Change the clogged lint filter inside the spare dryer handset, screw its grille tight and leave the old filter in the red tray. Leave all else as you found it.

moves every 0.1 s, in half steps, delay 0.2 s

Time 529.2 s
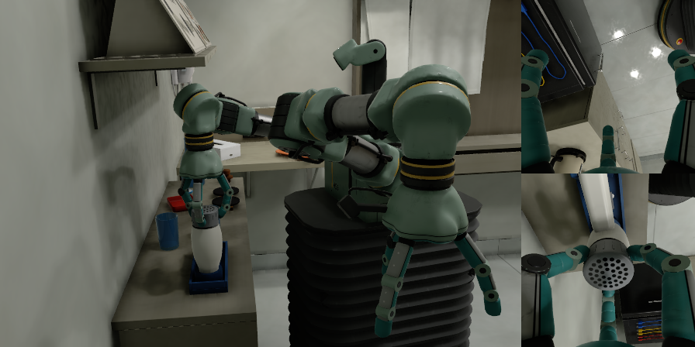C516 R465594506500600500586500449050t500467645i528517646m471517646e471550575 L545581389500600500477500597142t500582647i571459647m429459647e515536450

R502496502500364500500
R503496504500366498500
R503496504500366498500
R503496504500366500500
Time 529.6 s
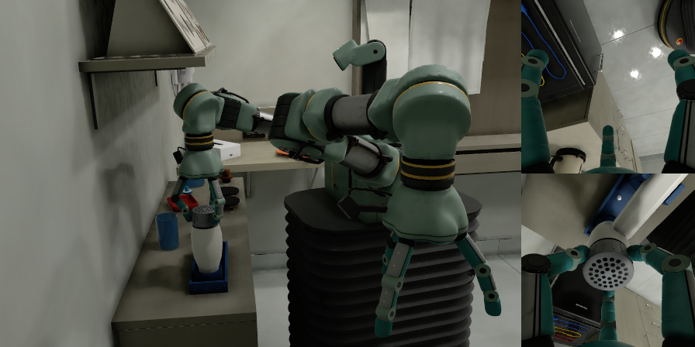C516 R465594506500600500596500529050t500467645i528517646m471517646e472547575 L545581389500600500477500597142t500582647i571459647m429459647e515536451

R503496504500364500500
R503496504500364500500e505490495
R503496504500364500500
R503496504500364500500
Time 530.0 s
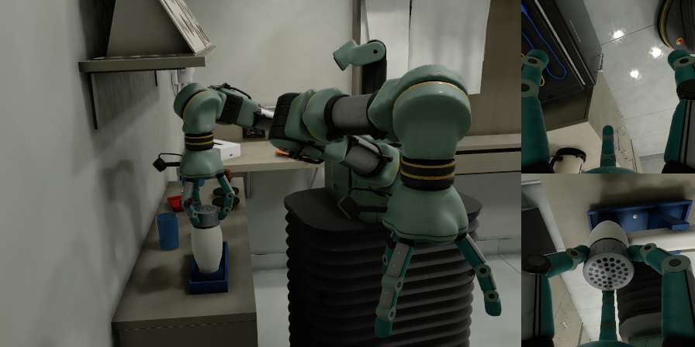C516 R465594506500600500545500590050t500467645i528517646m471517646e473543576 L545581389500600500477500597142t500582647i571459647m429459647e515536451

R503496504500364500500
R501496504500364500500
R501496504500366500500
R501496504500366500500e503498493
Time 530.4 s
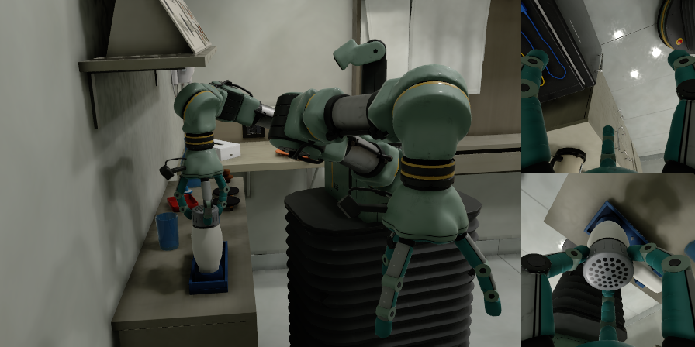C516 R465594506500600500465500594050t500467645i528517646m471517646e474541576 L545581389500600500477500597142t500582647i571459647m429459647e515536450

R503496504500366500500
R502496502500364500500
R502496502500364500500
R502496502500366500500
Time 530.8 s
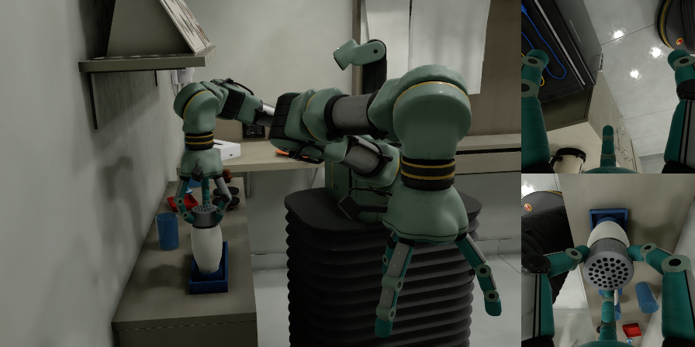C516 R465594506500600500408500539050t500467645i528517646m471517646e474540576 L545581389500600500477500597142t500582647i571459647m429459647e515536451

R502496502500378500500
R501494504500396500500
R500492502500418500500
R502488502500440500500
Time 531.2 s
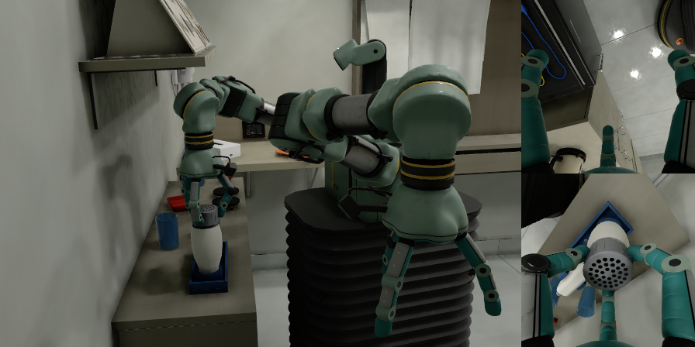C516 R465594506500600500407500463050t500467645i528517646m471517646e475538576 L545581389500600500477500597142t500582647i571459647m429459647e515536451

R503480504500464500500
R503472504e513482494
R505468503e525462494
R505470505498502502500e534450495
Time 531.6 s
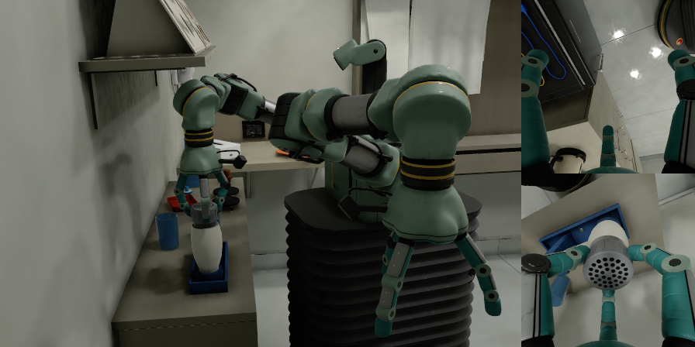C516 R465591506500600500425500433050t500467645i528517646m471517646e476536576 L545581389500600500477500597142t500582647i571459647m429459647e515536450

R505480505e528460496
Re516482496
hold
Rt500530486i463477476m538477476
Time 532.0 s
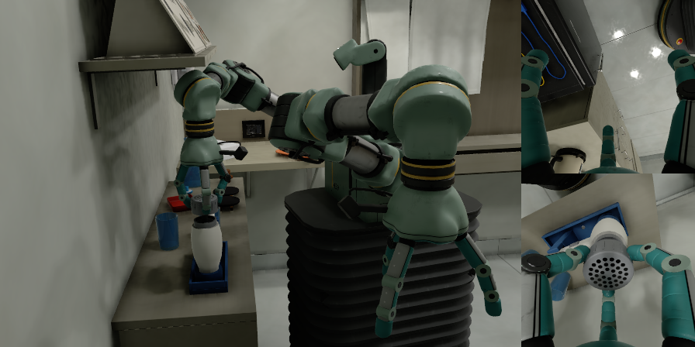C516 R466587506499600500425499434050t500467645i528517646m471517646e481529576 L545581389500600500477500597142t500582647i571459647m429459647e515536450

R500496502
hold
hold
R493496507500506498500e491514495
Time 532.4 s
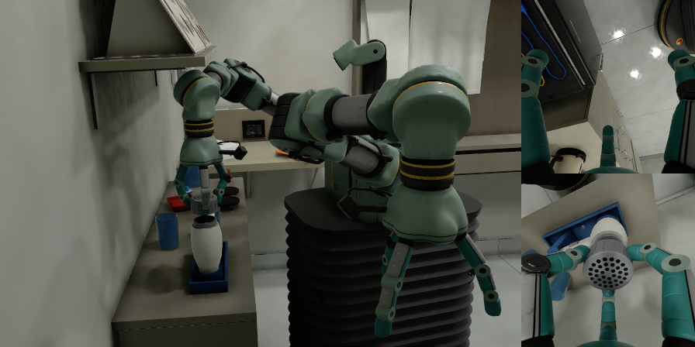C516 R465587506499600500425499434050t500467645i528516646m471517646e482528576 L545581389500600500477500597142t500582647i571459647m429459647e515536451

R484496515502516498500e488516500
R469498525500528500500
R460498532500538500500
R452502542500544500500
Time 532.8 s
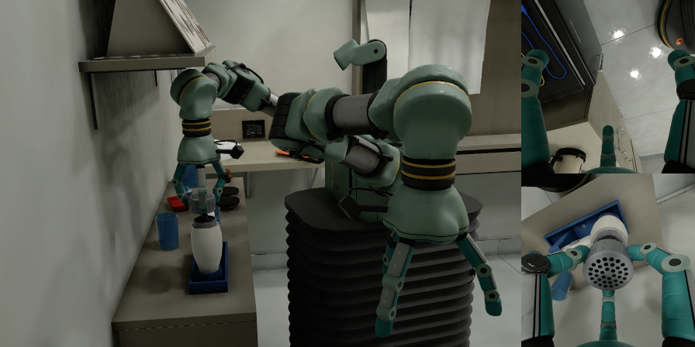C516 R463587507500600500422500438050t500467645i528516646m471517646e481529576 L545581389500600500477500597142t500582647i571459647m429459647e515536451

R444506547500546500500
R441512549500546500500
R439520550500546502500
R442530547500546502500
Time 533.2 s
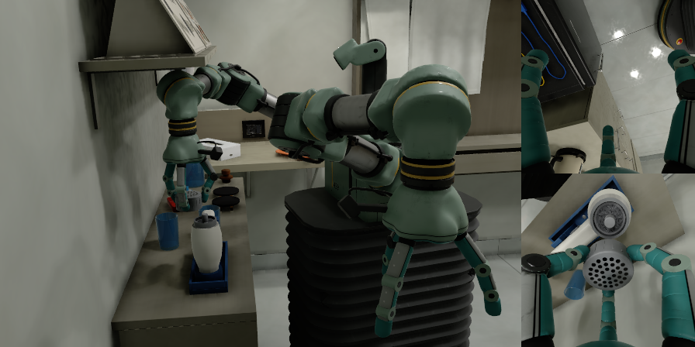C516 R454588514500600500408500460050t500467645i528516646m471517646e478530580 L545581389500600500477500597142t500582647i571459647m429459647e515535450

R446540544500546502500
R454550541500544500500
R459558536500546500500
R468568529500546500500
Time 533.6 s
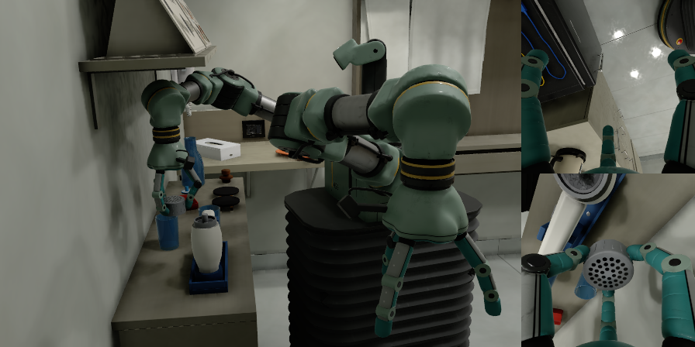C516 R444594522500600500401500487050t500467645i528516646m471517646e474534586 L545581389500600500477500597142t500582647i571459647m429459647e515535450

R475572522500546500500
R484576515500544500500
R492578511500544502500i462478476m537476476
R497580508500546502500
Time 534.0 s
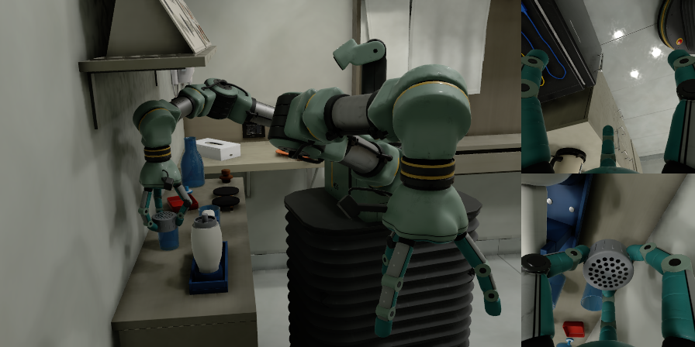C516 R438606526500600500401500515050t500467645i528516646m471517646e469541590 L545581389500600500477500597142t500582647i571459647m429459647e515535450

R501578506498546502500
R503574504498546500500
R502564502498546500500
R500550502500546500500
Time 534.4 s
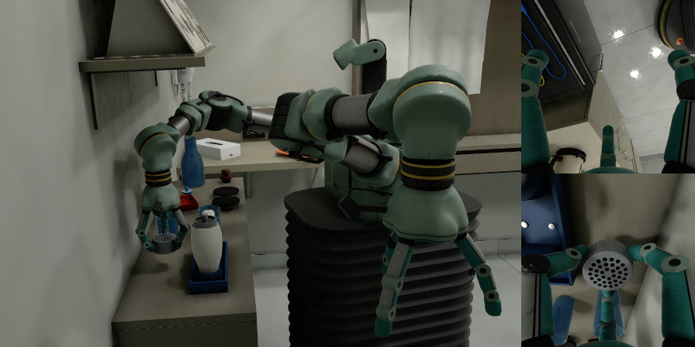C516 R437620527500600500409499542050t500467645i528517646m471517646e466549591 L545581389500600500477500597142t500582647i571459647m429459647e515535450

R500538502500544500500
R502526502500538500500
R502518502500530500500
hold
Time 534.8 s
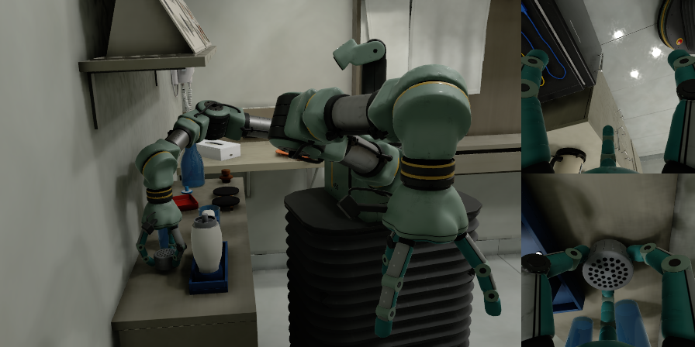C516 R437629527500600500424500565050t500467645i528517646m471517646e464555591 L545581389500600500477500597142t500582647i571459647m429459647e515535450

R503504504
hold
hold
hold
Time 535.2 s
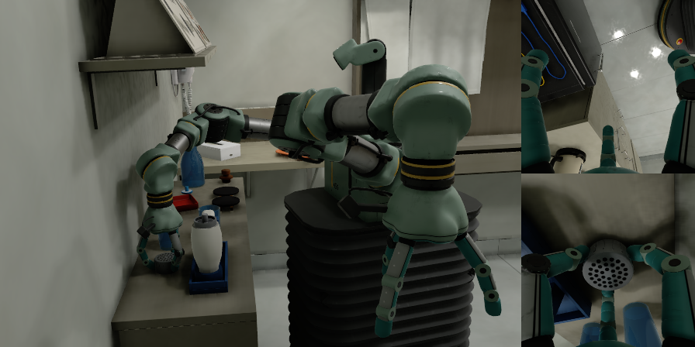C516 R437632527500600501431500572050t500467645i528517646m471517646e464557591 L545581389500600500477500597142t500582647i571459647m429459647e515535450

R502494502t500524490i471482484m530482484
R502492502t500508498i489493497m511493497
R502486502t500499500i501500500m499500500
R502478502t500498500i501501500m498501500
R502464502t500497500i502502500m498501500
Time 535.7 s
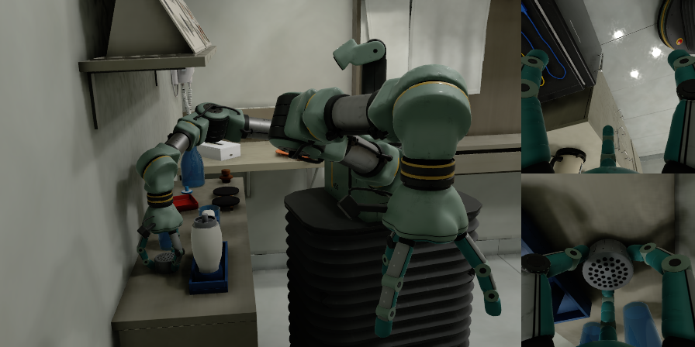C516 R437631527500600501431500572052t500466646i529517646m470517646e464557591 L545581389500600500477500597142t500582647i571459647m429459647e515535450

R502454502t500497500i503502500m497502500
R502452502t500493500i507504500m494503500
R502458502t500495501i506503500m495503500
R502460502t500496501
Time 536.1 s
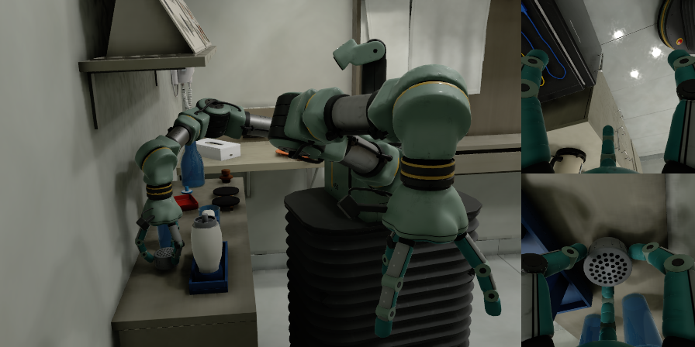C516 R437625527500600501431500572059t500463646i532519646m467519646e464554591 L545581389500600500477500597142t500582647i571459647m429459647e515535450

R504458501
R506452499
R508446499500502500500
R510444497498508500500
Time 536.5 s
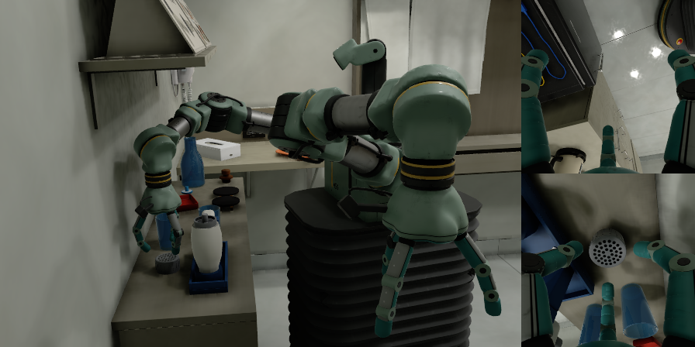C516 R437618527500600501431500572069t500458647i536522646m463521646e466550591 L545581389500600500477500597142t500582647i571459647m429459647e515535450

R512444496500518500500
R515444494500528500500
R517446491500538500500
R521446489500542500500
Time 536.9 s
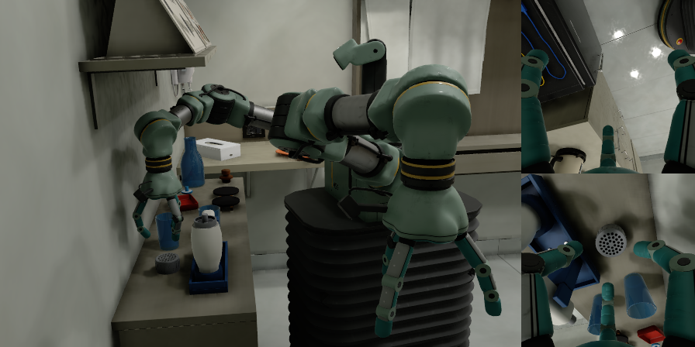C516 R439609526500600500436500577069t500457647i537522646m463521646e468545590 L545581389500600500477500597142t500582647i571459647m429459647e515535450

R524450486500544500500
R528452484500544500500
R532456481500544500500
R533458479500544500500
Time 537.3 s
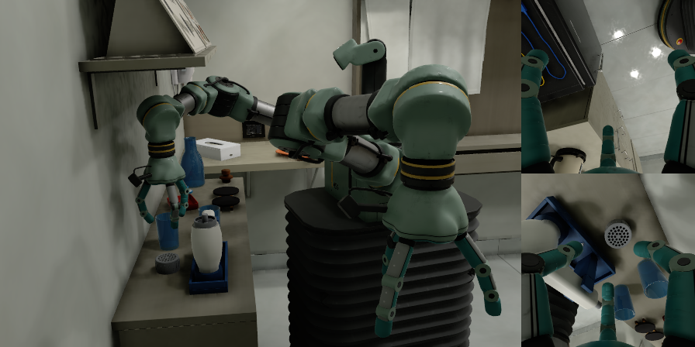C516 R442600523500600500457500590069t500457647i537522646m463521646e470539588 L545581389500600500477500597142t500582647i571459647m429459647e515535450

R537462478500544500500
R541466476500544500500
R543472473500544500500
R544476471500544500500
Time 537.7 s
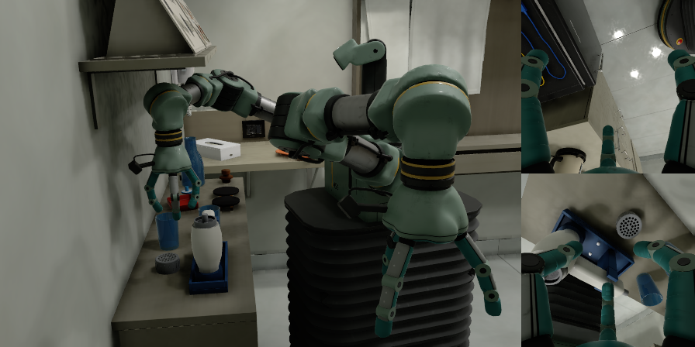C516 R448593519500600500483500598069t500457647i537522646m463521646e473535585 L545581389500600500477500597142t500582647i571459647m429459647e515536450

R544480471500544500500
R544482471500544500500
R543486473500544500500
R541490474498544500500
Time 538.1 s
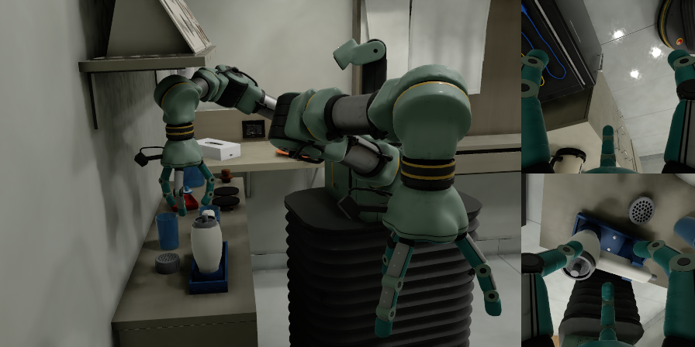C516 R455590514500600501510499600069t500457647i537522646m463521646e476532581 L545581389500600500477500597142t500582647i571459647m429459647e515535450

R537492478498546500500
R532494481500546500500
R526496486500544500500
R521496489500536500500
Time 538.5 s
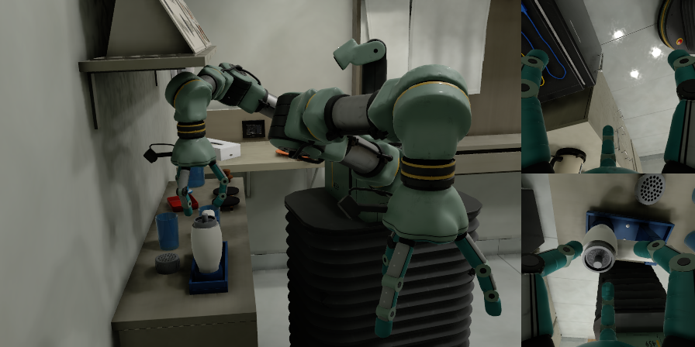C516 R462588509500600500536500593069t500457647i537522646m463521646e479531578 L545581389500600500477500597142t500582647i571459647m429459647e515535450

R517498491500528500500
R512498496500516500500
hold
hold
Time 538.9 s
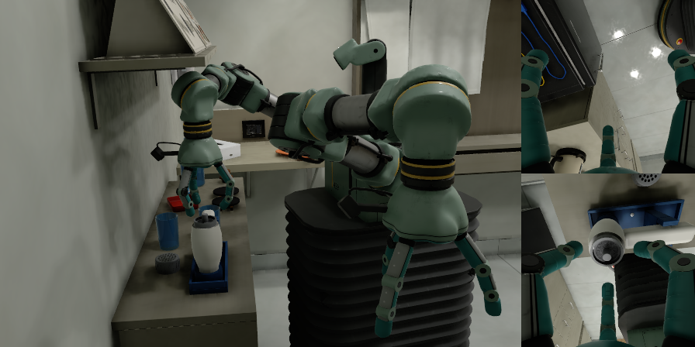C516 R465588506500600500555499583069t500457647i537522646m463521646e480530576 L545581389500600500477500597142t500582647i571459647m429459647e515535450

hold
R501500504t500504500i497498500m503498500
R501504504t500505500i496497500m504498500
R501508504t500505500
R501510504t500505500i496497500m504498500
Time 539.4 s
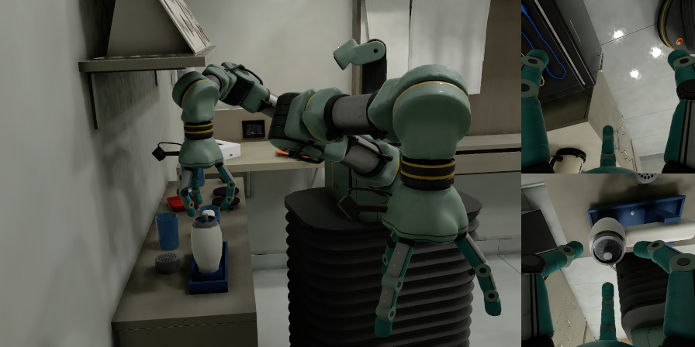C516 R465588506500600500557500582067t500459647i536521646m464521646e480530575 L545581389500600500477500597142t500582647i571459647m429459647e515535450

R501510504t500505500i496498500m504498500
R501510504t500505500i496498500m504498500
R501508504t500505500i496498500m504498500
R501506504t500505500i496498500m504498500
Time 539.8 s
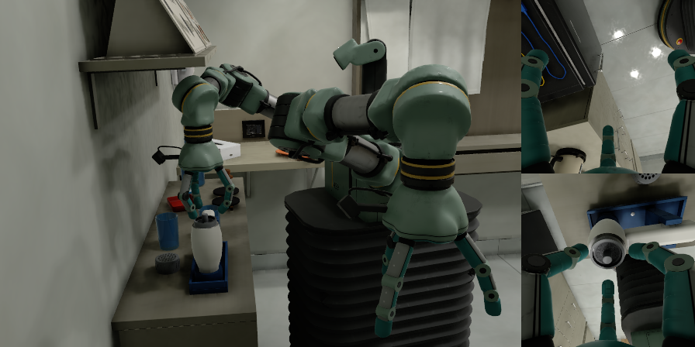C516 R465590506500600500557499582055t500465647i531518646m468518646e480531576 L545581389500600500477500597142t500582647i571459647m429459647e515535450

R502504502t500505500i496498500m504498500
R502502502t500505500i496498500m504498500
R502502502t500505500i496498500m503498500
Rt500505500i496498500m503498500
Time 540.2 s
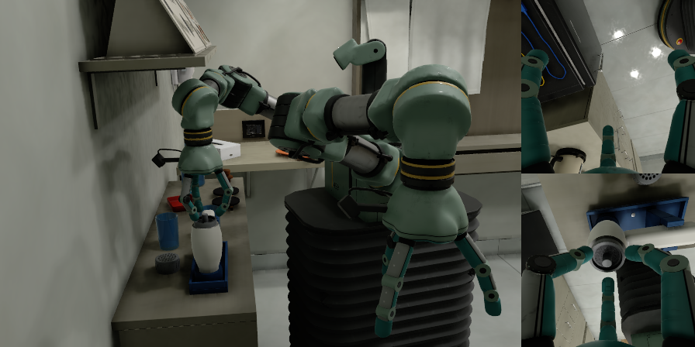C516 R465592506500600500557500582045t500472647i527516646m473516646e479532576 L545581389500600500477500597142t500582647i571459647m429459647e515535450

Rt500505500i496498500m503498500
Rt500505500i496498500m503498500
Rt500505500i496498500m503498500
Rt500505500i496497500m503498500
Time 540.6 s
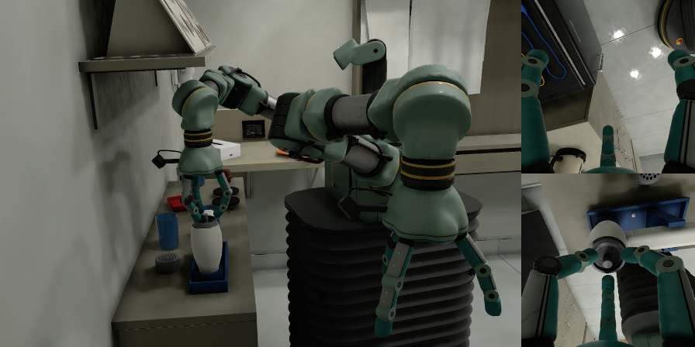C516 R465592506500600500557500582035t500478647i522513646m476514646e479532576 L545581389500600500477500597142t500582647i571459647m429459647e515535450

Rt500505500i496497500m503498500
Rt500505500i496497500m503498500
Rt500505500i496498500m504498500
Rt500505500i496498500
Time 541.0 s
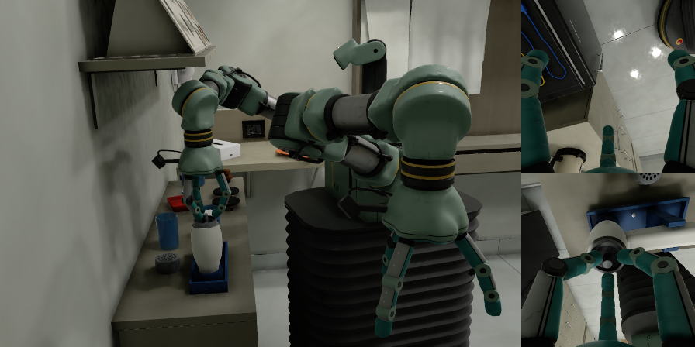C516 R465592506500600500557500582024t500484647i518510646m480512646e479532576 L545581389500600500477500597142t500582647i571459647m429459647e515535450

Rt500505500i496498500m504498500
Rt500505500i496498500m504498500
Rt500499500i496498500
Ri496497500m504498500
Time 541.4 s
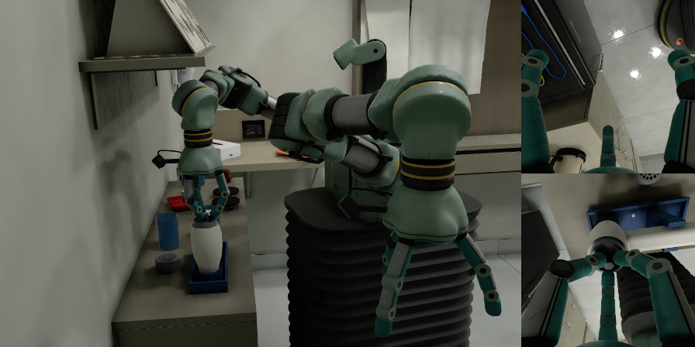C516 R465592506500600500557500582015t500489647i514508647m483510646e479532576 L545581389500600500477500597142t500582647i571459647m429459647e515535450

Ri496497500m504498500
Rt500501500i499500500m500499500
Rt500506498i495498497m505497498
Rt500510495i490495493m510495494
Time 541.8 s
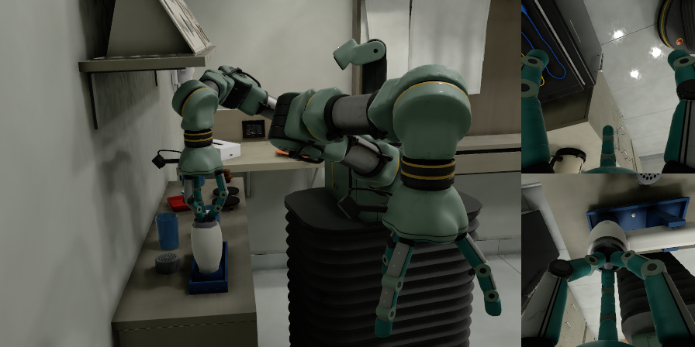C516 R465592506500600500557500582011t500488647i511505647m486508647e479532576 L545581389500600500477500597142t500582647i571459647m429459647e515535450

R503492504t500511494i486492491m514493492
R503486504i487493492
R503476504
R501470506500502500500
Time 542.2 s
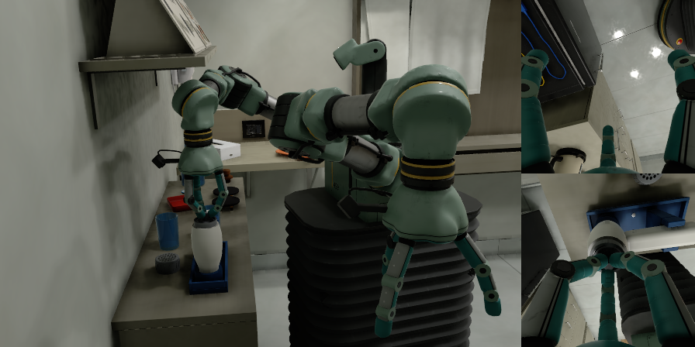C516 R465592506500600500557499582007t500491646i509505646m487507646e479532576 L545581389500600500477500597142t500582647i571459647m429459647e515535450

R497474521500508500500
R494486539500516500500
R485496565500528500500
R480498586498538500500
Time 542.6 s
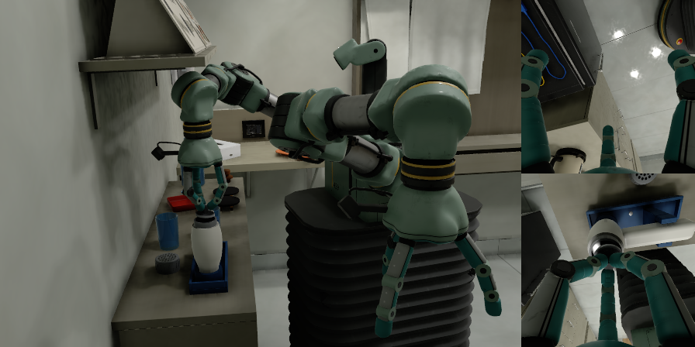C516 R464588508500600500559499581007t500491646i509505646m487507646e480530576 L545581389500600500477500597142t500582647i571459647m429459647e515535450

R478496598500544500500
R477496604500544500500
R477496606500544500500
R477498606500546500500
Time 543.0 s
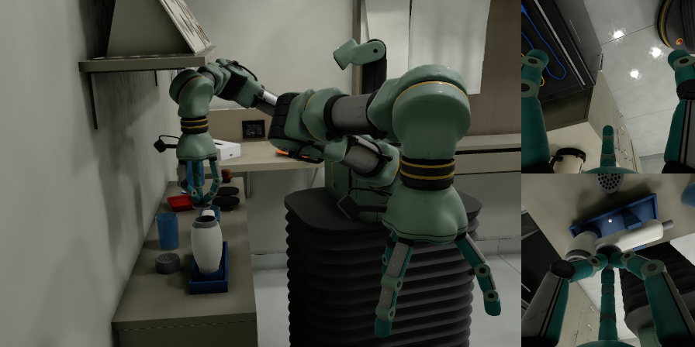C516 R461588522500600500575500566007t500491646i509505646m487507646e476528590 L545581389500600500477500597142t500582647i571459647m429459647e515535451

R477498606500546500500
R475498607502546500500
R475498607502544500500
R475498607502544500500i488494493m514493492
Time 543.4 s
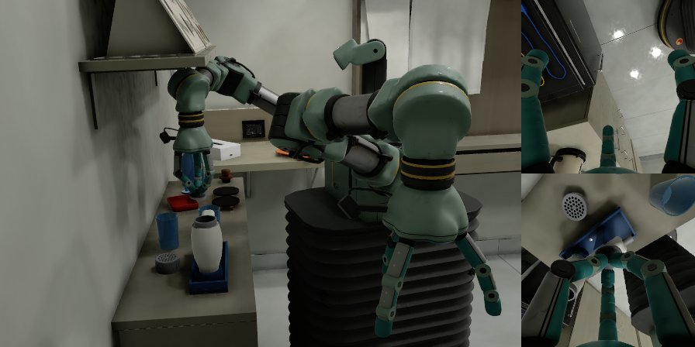C516 R456588540500600499590500543007t500491646i509505646m487507646e474527607 L545581389500600500477500597142t500582647i571459647m429459647e515536450

R475498607500544500500
R477498606500546500500
R478498608500546500500
R477498606500546500500
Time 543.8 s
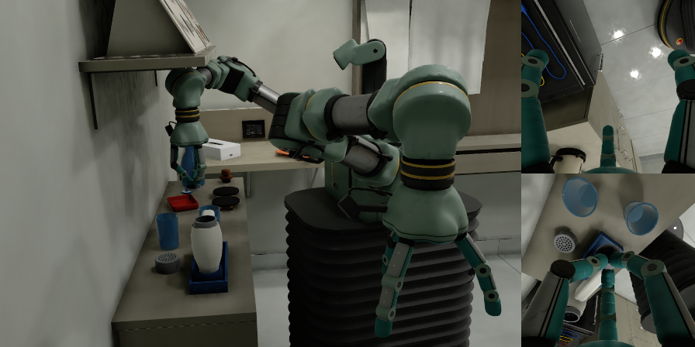C516 R452588559500600500599500517007t500491646i509505646m487507646e475528624 L545581389500600500477500597142t500582647i571459647m429459647e515536450

R475498607500546500500
R477500606502544500500
R475502607502544500500
R475504605502544500500
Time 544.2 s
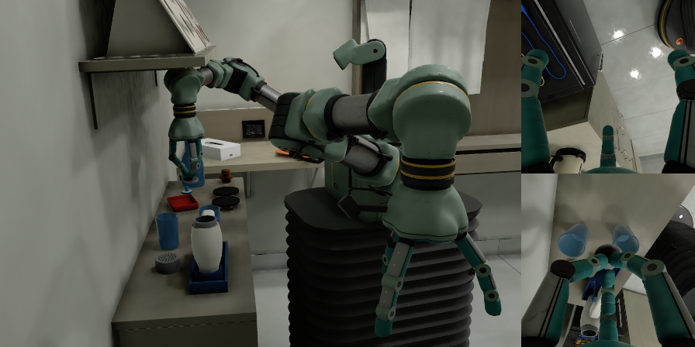C516 R447588577500600499599500488007t500491646i509505646m487507646e479530639 L545581389500600500477500597142t500582647i571459647m429459647e515536450

R475508605500546500500
R477508604500546500500
R477512606500546500500
R477516604502544500500
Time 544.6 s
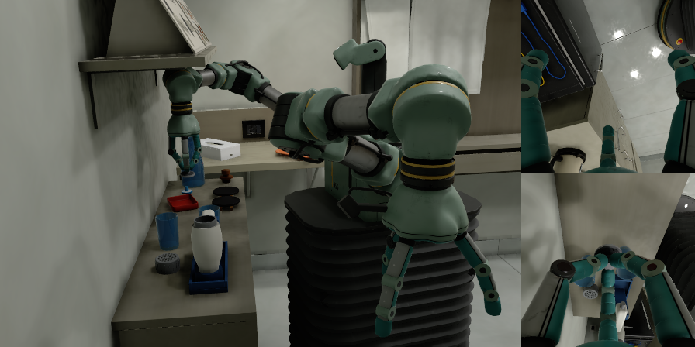C516 R443589596500600500592500462007t500491646i509505646m487507646e483533652 L545581389500600500477500597142t500582647i571459647m429459647e515536450

R477520603502544500500i488495494
R477524603502544500500
R478530600500546502500
R478536598500546502500e520530539
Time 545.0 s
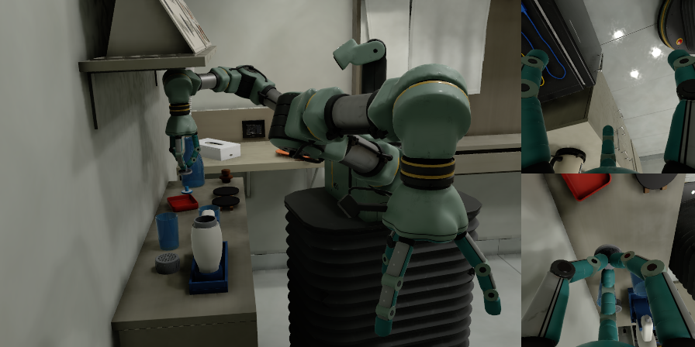C516 R438592614501600500579499438007t500491646i509505646m487507646e488537663 L545581389500600500477500597142t500582647i571459647m429459647e515536450

R479546592500546500500e515536536
R481554588500544500500e509548533
R483568577502544500500e505558532
R486576567502544500500
